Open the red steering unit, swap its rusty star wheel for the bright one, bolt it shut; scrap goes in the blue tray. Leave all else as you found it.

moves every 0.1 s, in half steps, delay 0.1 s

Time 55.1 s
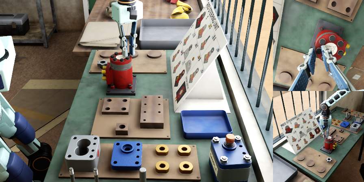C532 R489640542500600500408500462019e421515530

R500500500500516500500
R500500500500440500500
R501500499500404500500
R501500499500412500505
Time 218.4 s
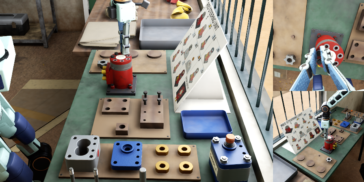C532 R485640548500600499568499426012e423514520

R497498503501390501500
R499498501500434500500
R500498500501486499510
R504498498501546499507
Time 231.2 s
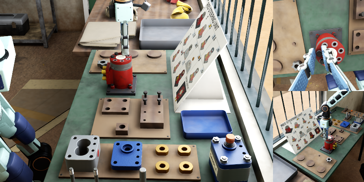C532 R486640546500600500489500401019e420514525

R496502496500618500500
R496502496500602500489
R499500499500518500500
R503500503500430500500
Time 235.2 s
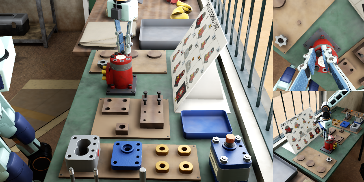C532 R485640548500600500563500423019e423514519

R503500494501620501500
R501502493499620501500
R498500493499616501500
R497500494500618500500
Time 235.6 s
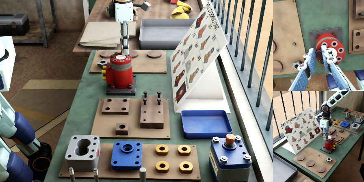C532 R486640547500600500491500400019e421514525

R497500494500620500500e484502534
R496500496500600500490
R500500500500520500500
R504500501500432500500
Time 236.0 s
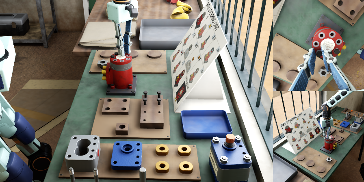C532 R485640545500600500425500434019e418514529

R504500504500388500500
R503500506500382500500
R502498507501382499500
R499500507501382499500
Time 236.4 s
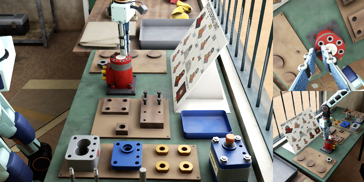C532 R486640547499600500507500400014e421514524

R497498506501382499500
R497498506500382500500
R496498504500382500490
R496498502500390500500
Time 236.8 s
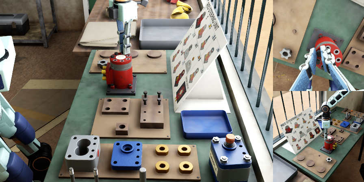C532 R485640548500600500575500434013e423514518

R497498500500430500500
hold
hold
R501498499500500500500
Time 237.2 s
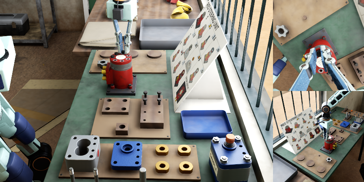C532 R484640548500600500596500471013e424514516

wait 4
R501498499500502500500
R501498499500510500510
R503498497500552500506
R506498497500596500500
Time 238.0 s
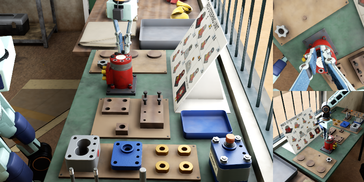C532 R485640548500600500590500455021e424514517

R504500498500614500500
R504502496500616500500
R503502494500618500500
R500500494500620500500
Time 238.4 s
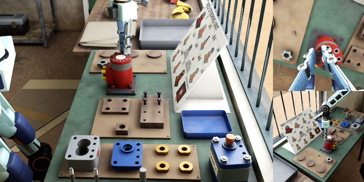C532 R486640547500600500523500403019e422514523

R498500493500618500500
R498500493500618500500
R497502494500618500500
R496502496499604501490
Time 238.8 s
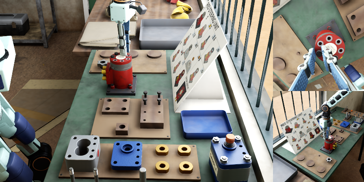C532 R486640546500600500448500415019e419514528

R499500499500518500500
R503498503500430500500
R504498504500388500500
R503498506500380500495
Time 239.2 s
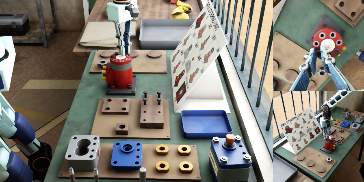C532 R486640546500600500462500408012e420514527

R502498507501378499500
R502498507501382499495
R500498506500384500500
R497498506500384500504
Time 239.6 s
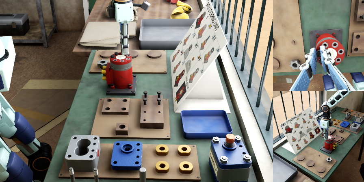C532 R485640547500600499549500413012e423514521

R496498504501382501500
R496500502501390501500
R497502500500432500500
R500500500
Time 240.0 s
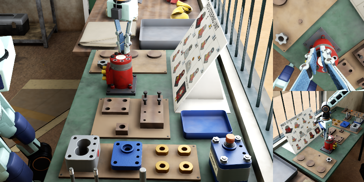C532 R485640548500600500594500466012e424514516

hold
R500500500500500500500
hold
hold
R503500500500540500510
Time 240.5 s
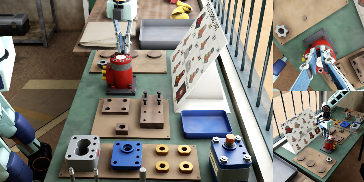C532 R485640548500600500594500467012e424514516

R504500498500582500507
R506500497500596500500
R503500497500594500500
R501500496500594500500
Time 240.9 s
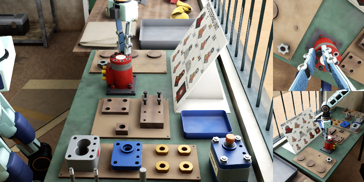C532 R486640548500600500550500413019e423514520

R501500496500590500488
R501500499500556500500
R500500500500510500500
R499500501500462500500
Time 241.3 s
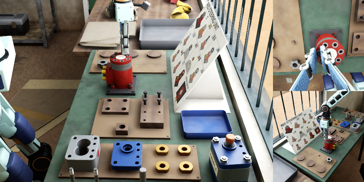C532 R486640547500600500520500402012e422514522

R500500503500430500500
R500494503500446500500
R500490500500478500500
R500492500
